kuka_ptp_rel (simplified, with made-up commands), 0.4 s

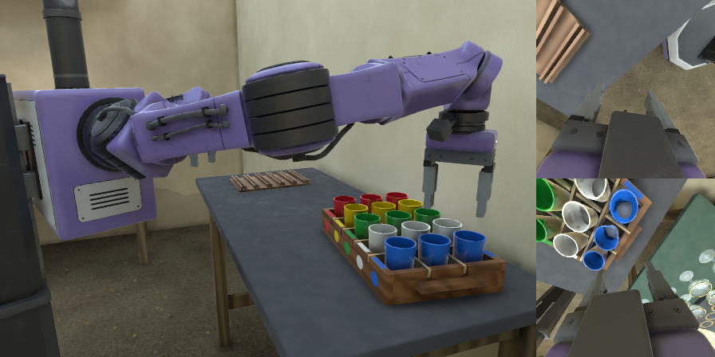R joints 138 77 47 80 -42 -117 23, 475 -558 184, 0 0 -100, 26 -97 0, 68. L joints 68 62 122 99 -51 -130 6, 512 333 129, 0 0 -100, -96 -26 0, 74. Torso joints 692. Base. Camera -138 -830 384, 61 75 -24, 77 -63 -3

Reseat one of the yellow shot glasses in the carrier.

END
